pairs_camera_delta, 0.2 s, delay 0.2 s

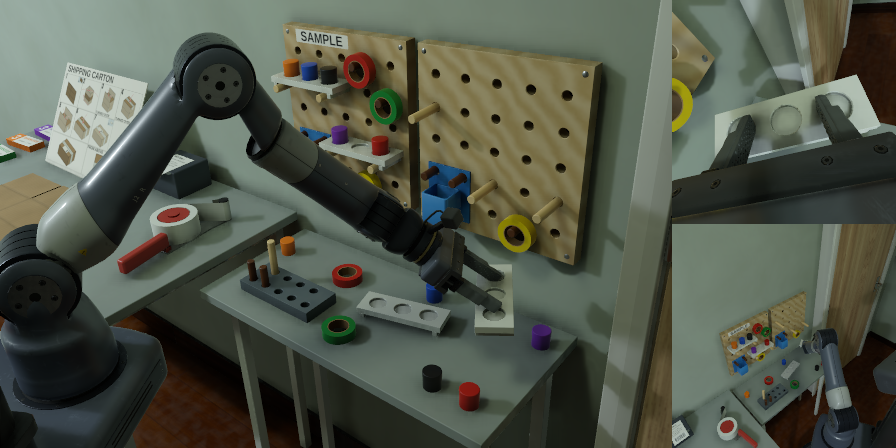R 251 105 1088, 84 53 12, -20 51 -84, 69. Camera 793, -8 -87 -48

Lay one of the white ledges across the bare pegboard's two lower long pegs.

position x=-1 y=-58 z=-41 rotation rx=-1.0 ry=-15.2 rz=-7.8 grip=-10
